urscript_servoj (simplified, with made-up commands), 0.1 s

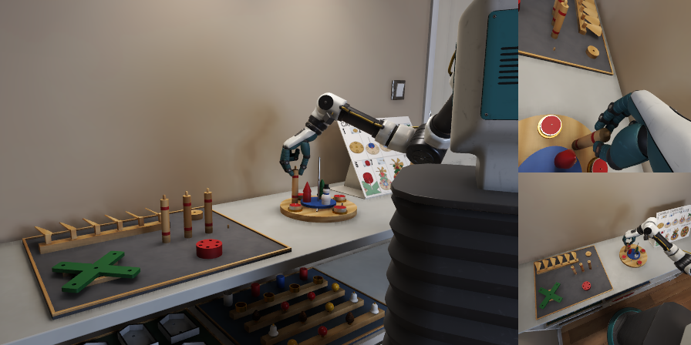R joints 22 43 96 57 -81 -20, 509 -412 947, -2 -1 -100, 90 44 -2, 13, tips 14 34 124, 24 61 126, 6 62 125, -10 40 65, -21 39 58. Torso joints 377. Base. Camera 68 797 1205, 42 -89 -20, -90 -43 0
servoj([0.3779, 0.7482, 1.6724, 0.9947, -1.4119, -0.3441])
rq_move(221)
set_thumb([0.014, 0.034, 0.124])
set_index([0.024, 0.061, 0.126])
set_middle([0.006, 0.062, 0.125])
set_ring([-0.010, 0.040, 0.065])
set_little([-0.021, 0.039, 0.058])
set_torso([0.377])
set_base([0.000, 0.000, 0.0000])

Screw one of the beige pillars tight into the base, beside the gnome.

servoj([0.3133, 0.6462, 1.7946, 0.5932, -1.4191, 0.1501])
rq_move(255)
set_thumb([0.015, 0.042, 0.122])
set_index([0.023, 0.056, 0.125])
set_middle([0.006, 0.057, 0.123])
set_ring([-0.010, 0.040, 0.062])
set_little([-0.020, 0.039, 0.056])
set_base([0.000, 0.000, -0.0001])
